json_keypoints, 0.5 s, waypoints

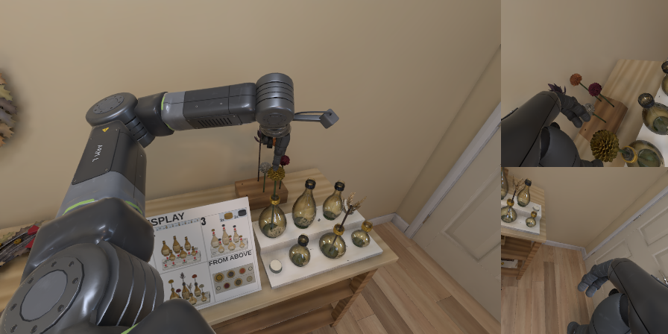R 347 -398 1265, 0 0 -100, 90 43 0, 43, tips 15 18 124, 24 76 126, 7 76 125, -10 40 66, -21 39 60. L 445 321 1175, 0 5 -100, -88 -48 -2, 54, tips 15 -12 125, 24 -81 126, 6 -81 125, -10 -40 65, -21 -39 59. Base. Head 43 37. Camera 54 58 1495, 58 55 -60, 68 -73 0
{"right": {"points": [346.5, -397.9, 1385.4, 318.0, -411.5, 1265.4, 375.1, -384.2, 1265.4], "thumb": [15.1, 17.7, 124.5], "index": [23.9, 76.1, 125.6], "middle": [6.7, 76.0, 125.1], "ring": [-10.1, 40.2, 66.1], "little": [-21.0, 38.9, 59.6]}, "left": {"points": [444.9, 315.0, 1295.3, 412.3, 303.6, 1174.6, 476.8, 339.1, 1176.3], "thumb": [15.0, -12.3, 124.8], "index": [24.2, -81.2, 125.8], "middle": [6.3, -80.6, 125.4], "ring": [-9.5, -40.3, 65.5], "little": [-21.3, -39.4, 59.1]}, "base": [0.0, 0.0, 0.000], "head": [0.751, 0.645]}

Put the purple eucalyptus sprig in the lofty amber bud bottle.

{"right": {"points": [346.1, -397.6, 1385.6, 317.6, -411.2, 1265.6, 374.8, -383.9, 1265.6], "thumb": [15.2, 18.4, 124.6], "index": [23.8, 75.4, 125.6], "ring": [-10.1, 40.6, 65.9], "little": [-21.3, 39.1, 58.9]}, "left": {"points": [433.1, 333.5, 1325.7, 397.6, 332.3, 1205.3, 470.4, 342.2, 1206.2], "thumb": [15.2, -12.7, 124.8], "index": [24.1, -81.5, 125.8], "middle": [6.3, -80.5, 125.4], "ring": [-9.5, -40.3, 65.6], "little": [-21.1, -39.4, 59.1]}}
